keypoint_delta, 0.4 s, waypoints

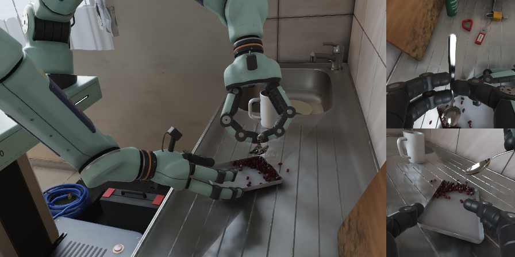R 16 435 594, 80 46 39, 47 -8 -88, 86, tips 0 -59 176, 15 31 176, -15 67 177. L 100 328 538, 2 82 -58, -100 5 4, 0, tips 0 14 159, 15 -9 160, -15 -8 160. Camera 469, -5 47 88, 99 11 0

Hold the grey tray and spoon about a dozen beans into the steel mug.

R500506496509487493494498520t500523498i500500500m500462497 L494531485502499498511498499t500496497i500501500m500502499
